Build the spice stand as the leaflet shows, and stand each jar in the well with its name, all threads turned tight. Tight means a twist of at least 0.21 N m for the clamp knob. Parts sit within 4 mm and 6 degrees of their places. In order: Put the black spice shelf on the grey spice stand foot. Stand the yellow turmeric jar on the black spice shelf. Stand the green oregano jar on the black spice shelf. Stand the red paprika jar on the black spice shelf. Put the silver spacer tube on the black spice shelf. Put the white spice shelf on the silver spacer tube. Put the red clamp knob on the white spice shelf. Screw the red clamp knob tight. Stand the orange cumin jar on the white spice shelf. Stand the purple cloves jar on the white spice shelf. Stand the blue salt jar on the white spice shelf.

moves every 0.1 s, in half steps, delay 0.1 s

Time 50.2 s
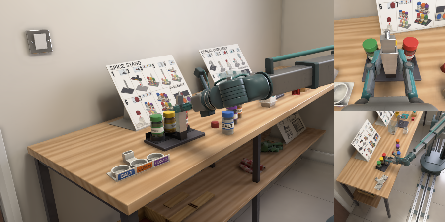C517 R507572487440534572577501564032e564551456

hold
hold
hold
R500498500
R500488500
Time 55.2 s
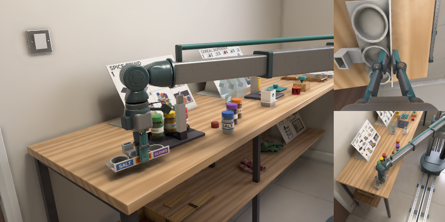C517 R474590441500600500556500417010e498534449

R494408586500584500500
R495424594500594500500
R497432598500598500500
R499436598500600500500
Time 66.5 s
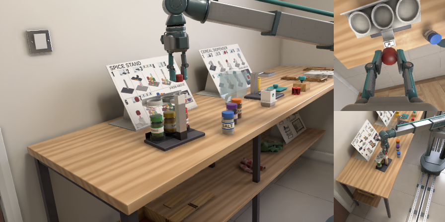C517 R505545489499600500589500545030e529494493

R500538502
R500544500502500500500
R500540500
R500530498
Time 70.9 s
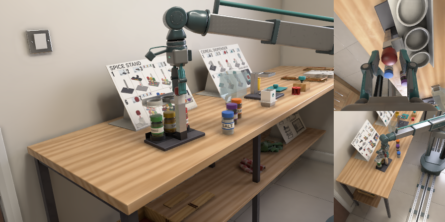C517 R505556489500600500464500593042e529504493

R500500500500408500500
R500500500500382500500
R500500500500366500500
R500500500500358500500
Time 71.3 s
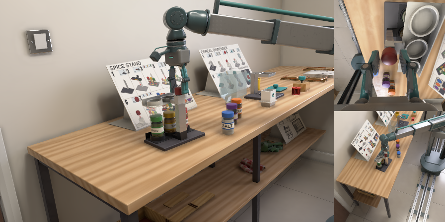C517 R505556489500600500424500565042e529504493

R500500500500356500500
R500500500500358500500
R500500500500358500500
R500500500500358500500
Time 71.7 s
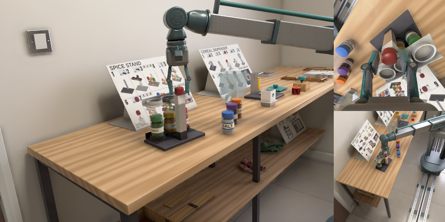C517 R505556489500600500401500484042e529504493

R500500500500358500500
R500500500500358500500
R500500500500356500500
R500500500500356500500
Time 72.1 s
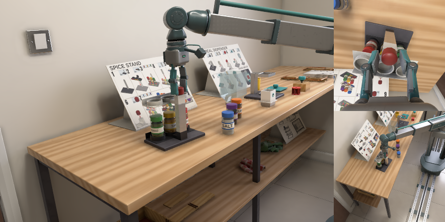C517 R505556489500600500449500414042e529504493

R500500500500358500500
R500500500500358500500
R500500500500358500500
R500500500500356500500
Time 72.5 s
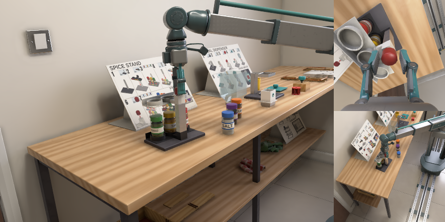C517 R505556489500600500534500406042e529504493

R500500500500358500500
R500500500500358500500
R500500500500358500500
R500500500500356500500
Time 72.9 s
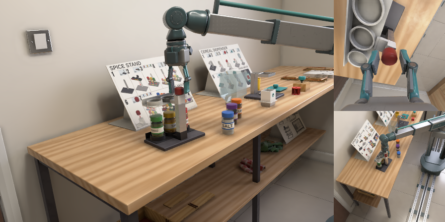C517 R505556489500600499594500466042e529504493

R500500500500356500500
R500500500500358502500
R500500500500358502500
R500500500500362500500
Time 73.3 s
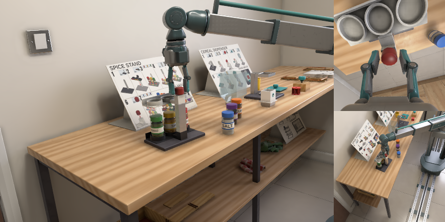C517 R505556489500600500586500551042e529504493

R500500500500380500500
R500500500500404500484
R500500500500442500500
R500500500500472500500
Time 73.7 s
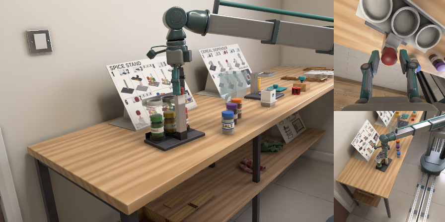C517 R505556489500600500528500596042e529504493

hold
hold
R500500500
R500500500500500500494
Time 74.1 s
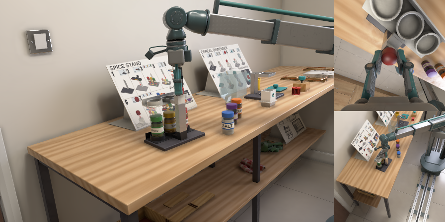C517 R505556489500600500515500599030e529504493

hold
hold
R500500500500528500500
R500500500500558500500
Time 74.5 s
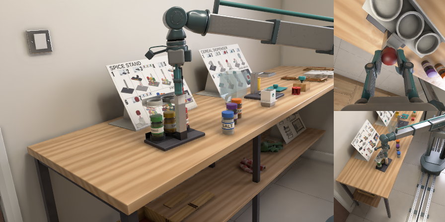C517 R505556489500600500515500599030e529504493

R500500500500596500500
R500500500500620500500
R500500500500636500500
R500498500500640500500
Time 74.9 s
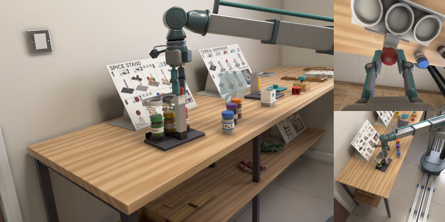C517 R505556489500600500561500580030e529504493

R500498500500642500500
R500498500500642500500
R500498500500644500500
R500498500500644500500
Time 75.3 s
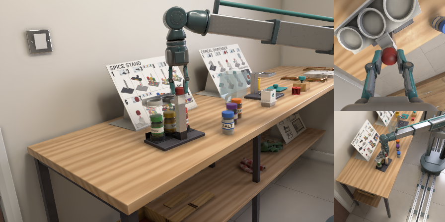C517 R505556489500600500600500505030e529504493

R500498500500644500500
R500498500500642500500
R500498500500642500500
R500498500500642500500
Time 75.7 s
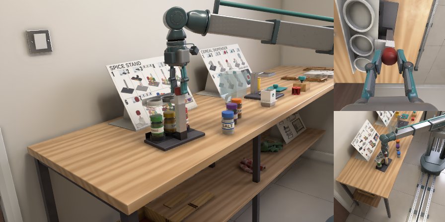C517 R505556489500600500567500426030e529504493

R500498500500644500500
R500498500500644500500
R500498500500644500500
R500498500500642500500
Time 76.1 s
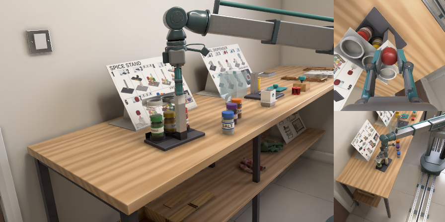C517 R505556489500600500486500401030e529504493

R500498500500642500500
R500498500500642500500
R500498500500644500500
R500498500500644500500
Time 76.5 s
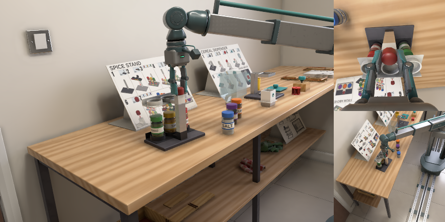C517 R505556489500600500415500447030e529504493

R500498500500644500500
R500498500500642500500
R500498500500642500500
R500498500500640500500
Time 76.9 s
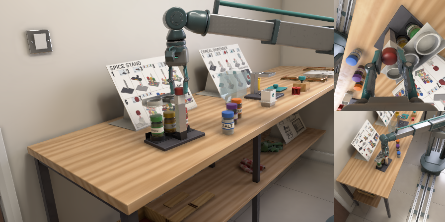C517 R505556489500600500405500532030e529504493

R500498500500622500500
R500498500500596500500
R500498500500558500500
R500498500500528500512
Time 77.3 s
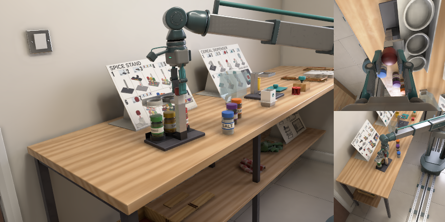C517 R505556489500600500454500589030e529504493

hold
hold
hold
hold
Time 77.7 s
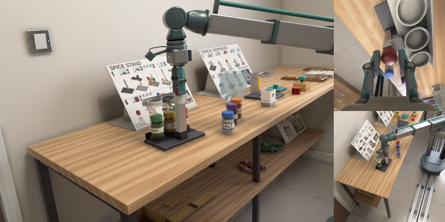C517 R505556489500600500465500594042e529504493

hold
R500500500500494500500
R500500500500472500500
R500500500500444500500
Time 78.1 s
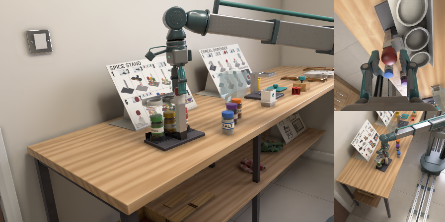C517 R505556489500600500463500593042e529504493

R500500500500408500500
R500500500500380500500
R500500500500364500500
R500500500500360500500
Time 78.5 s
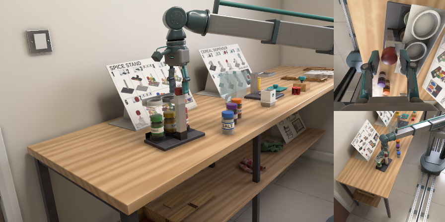C517 R505556489500600500418500557042e529504493

R500500500500358500500
R500500500500358500500
R500500500500358500500
R500500500500358500500
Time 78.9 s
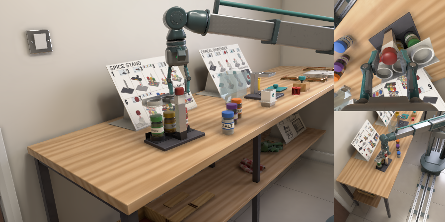C517 R505556489500600500403500474042e529504493

R500500500500356500500
R500500500500356500500
R500500500500358500500
R500500500500358500500
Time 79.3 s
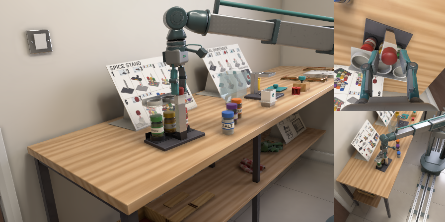C517 R505556489500600500459500409042e529504493

R500500500500358500500
R500500500500358500500
R500500500500358500500
R500500500500358500500
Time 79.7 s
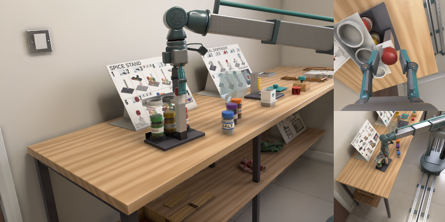C517 R505556489500600500543500410042e529504493

R500500500500356500500
R500500500500356500500
R500500500500358500500
R500500500500358500500
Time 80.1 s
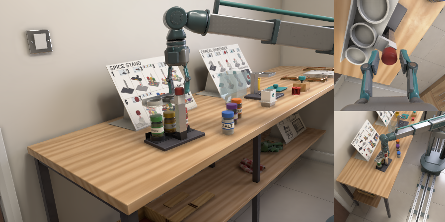C517 R505556489500600500597500476042e529504493

R500500500500358500500
R500500500500356500500
R500500500500358500500
R500500500500360500500
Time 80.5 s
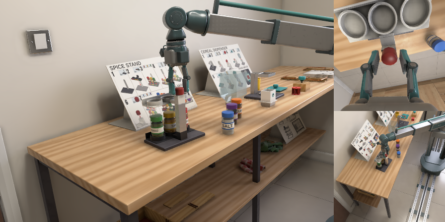C517 R505556489500600500580500560042e529504493

R500500500500380500500
R500500500500404502484
R500500500500442502500
hold
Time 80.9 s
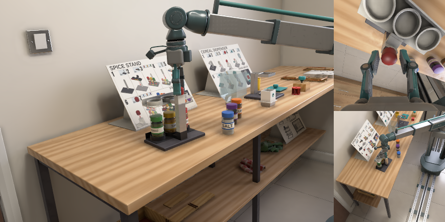C517 R505556489500600500523500597042e529504493

R500500500500492500500
hold
hold
hold
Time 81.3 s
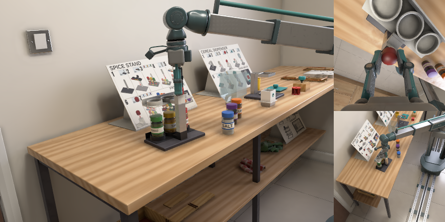C517 R505556489500600500516500599031e529504493

R500500500500500500492
hold
hold
R500500500500528500500
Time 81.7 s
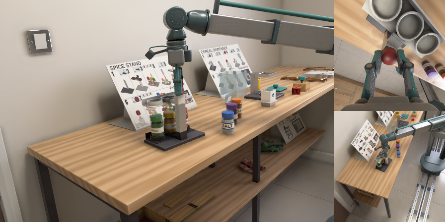C517 R505556489500600500516500599031e529504493

R500500500500558500500
R500500500500594500500
R500500500500620500500
R500500500500636500500
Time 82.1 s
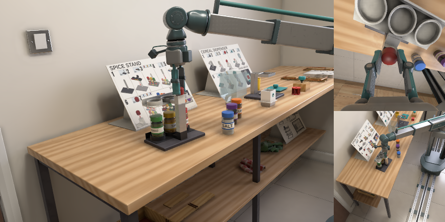C517 R505556489500600500552500585031e529504493

R500500500500642500500
R500500500500642500500
R500500500500642500500
R500500500500642500500
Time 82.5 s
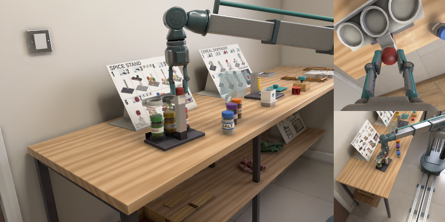C517 R505556489500600500599500516031e529504493

R500500500500644500500
R500500500500644500500
R500500500500642500500
R500500500500642500500
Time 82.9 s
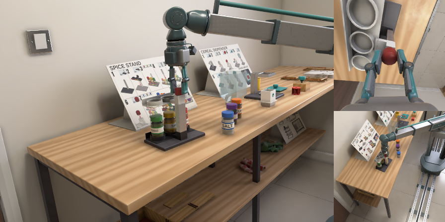C517 R505556489500600500575500434031e529504493

R500500500500642500500
R500500500500644500500
R500500500500644500500
R500500500500644500500
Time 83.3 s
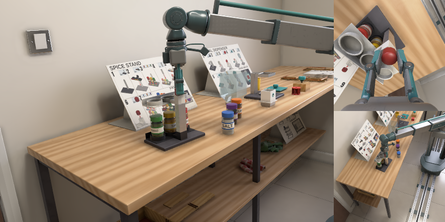C517 R505556489500600500497500400031e529504493

R500500500500642500500
R500500500500642500500
R500500500500642500500
R500500500500644500500
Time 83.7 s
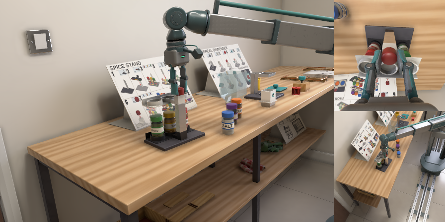C517 R505556489500600500421500439031e529504493

R500500500500644500500
R500500500500642500500
R500500500500642500500
R500500500500642500500
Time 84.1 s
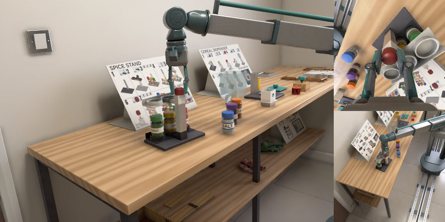C517 R505556489500600500402500522031e529504493

R500500500500640500500
R500500500500622500500
R500500500500596500500
R500500500500558500500
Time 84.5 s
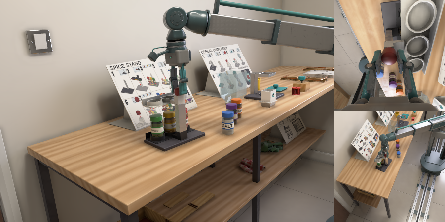C517 R505556489500600500448500586031e529504493

R500500500500528500511
hold
hold
hold
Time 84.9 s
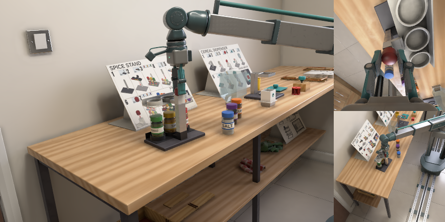C517 R505556489500600500465500594035e529504493

hold
hold
R500500500500494500500
R500500500500472500500
R500500500500444500500
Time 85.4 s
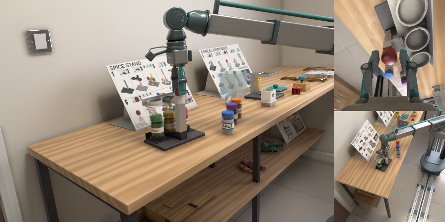C517 R505556489500600500464500593042e529504493

R500500500500408500500
R500500500500380500500
R500500500500364500500
R500500500500360500500
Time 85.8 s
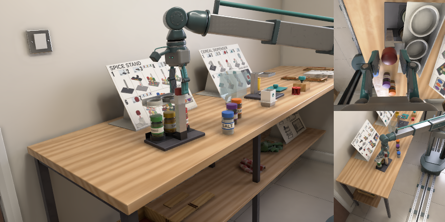C517 R505556489500600500425500566042e529504493

R500500500500358500500
R500500500500358500500
R500500500500358500500
R500500500500358500500
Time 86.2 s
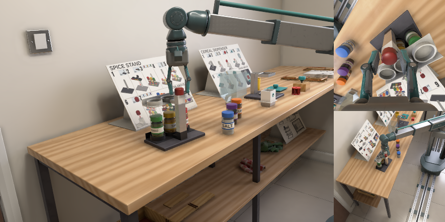C517 R505556489500600500401500485042e529504493

R500500500500356500500
R500500500500356500500
R500500500500358500500
R500500500500358500500
